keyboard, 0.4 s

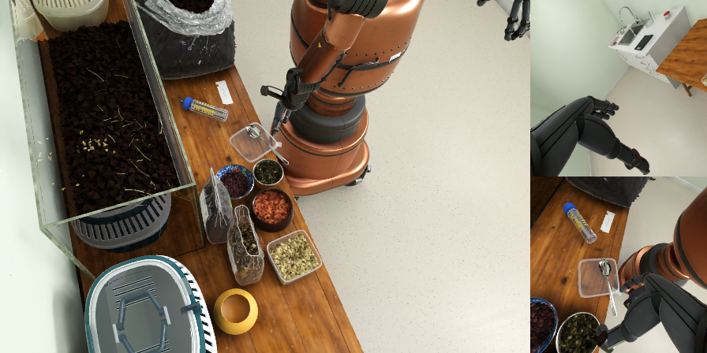R 94 1029 744, -29 81 -50, 8 55 83, 42, tips 13 2 99, 12 77 99, 5 36 62, -8 34 55. L 490 549 683, 0 100 0, -35 0 94, 81, tips 13 10 103, 18 -89 104, 3 -89 105, -11 -90 102. Camera 1180, 6 87 49, 100 -7 0

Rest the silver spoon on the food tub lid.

R> d25 r35 s41
